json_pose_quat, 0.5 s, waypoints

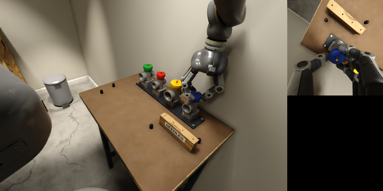R 603 -199 133, -4 1 -100, -26 97 2, 39, tips 0 -27 174, 30 16 174, 0 34 178, -30 15 174. Camera 118 -279 458, 65 45 -61, 58 -81 3
{"arm": {"position": [0.603, -0.199, 0.133], "rotation": [0.021, 0.131, -0.991, -0.009], "gripper": 0.039, "thumb": [0.000, -0.027, 0.174], "index": [0.030, 0.016, 0.174], "middle": [0.000, 0.034, 0.178], "ring": [-0.030, 0.015, 0.174]}}

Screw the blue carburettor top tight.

{"arm": {"position": [0.599, -0.196, 0.133], "rotation": [0.014, -0.440, -0.898, -0.019], "gripper": 0.023, "thumb": [0.000, -0.002, 0.164], "index": [0.030, 0.012, 0.173], "middle": [0.000, 0.007, 0.171], "ring": [-0.030, 0.013, 0.173]}}
